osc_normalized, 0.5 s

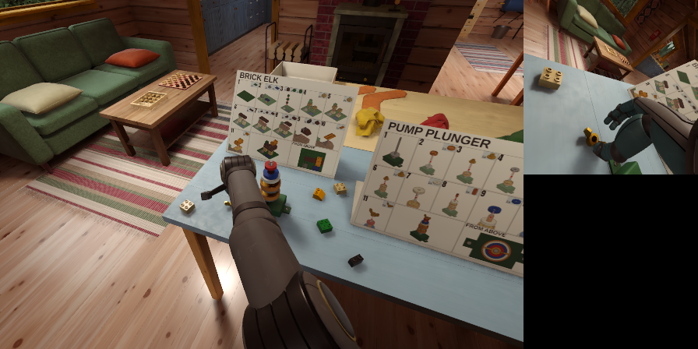R 395 440 829, 0 0 -100, 79 62 0, 31, tips 13 17 104, 20 61 105, 5 61 105. Base. Head 22 44. Camera 15 191 1341, 67 27 -69, 37 -93 0

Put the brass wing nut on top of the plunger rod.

[0.006, 0.001, -0.196, 0.010, 0.005, 0.168, 0.21, 0.000, 0.000, 0.000, 0.000, 0.000, 0.000, 0.000, 0.000, 0.000, 0.000, 0.000, 0.000, 0.000, 0.000]
